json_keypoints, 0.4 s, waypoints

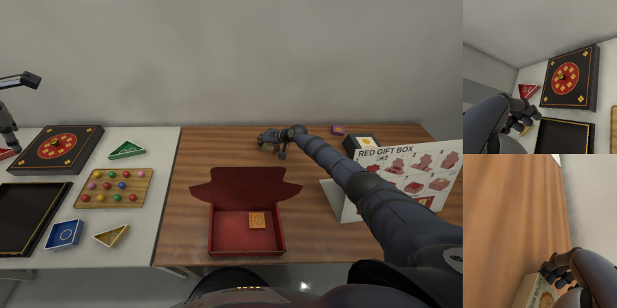R 678 -284 802, 26 -20 -94, 61 79 0, 70, tips 15 3 125, 21 89 125, 4 88 125, -12 90 122, -27 84 109. L 528 498 1148, -16 21 -97, -81 -59 0, 84, tips 15 3 124, 21 -97 125, 3 -97 125, -13 -97 122, -27 -95 107. Base. Head -9 52. Camera 125 -11 1486, 61 -9 -78, -15 -99 0
{"right": {"points": [646.4, -260.1, 915.4, 649.9, -319.9, 802.0, 705.2, -248.2, 802.0], "thumb": [15.0, 2.9, 124.7], "index": [21.0, 88.6, 125.4], "middle": [4.3, 88.3, 125.5], "ring": [-12.3, 90.3, 121.8], "little": [-27.2, 84.1, 108.8]}, "left": {"points": [547.1, 472.6, 1263.6, 486.2, 467.2, 1147.9, 570.7, 528.4, 1147.6], "thumb": [14.8, 2.7, 124.2], "index": [21.1, -96.6, 125.1], "middle": [3.5, -96.7, 125.1], "ring": [-12.9, -96.6, 121.9], "little": [-27.2, -95.1, 106.9]}, "base": [0.0, 0.0, 0.000], "head": [-0.150, 0.901]}

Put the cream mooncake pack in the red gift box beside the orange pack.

{"right": {"points": [646.5, -260.1, 915.6, 653.4, -315.6, 802.2, 701.9, -252.6, 802.2], "thumb": [15.0, 7.3, 124.7], "index": [21.0, 80.9, 125.3], "middle": [4.3, 80.7, 125.5], "ring": [-12.3, 83.7, 121.8], "little": [-27.2, 74.5, 108.8]}, "left": {"points": [547.1, 472.6, 1263.6, 486.4, 467.3, 1147.9, 570.5, 528.2, 1147.6], "thumb": [14.8, 2.2, 124.2], "index": [21.1, -95.9, 125.1], "middle": [3.5, -96.9, 125.1], "ring": [-12.8, -96.6, 121.7], "little": [-27.6, -97.0, 106.2]}, "base": [-0.2, 0.0, 0.000], "head": [-0.147, 0.901]}
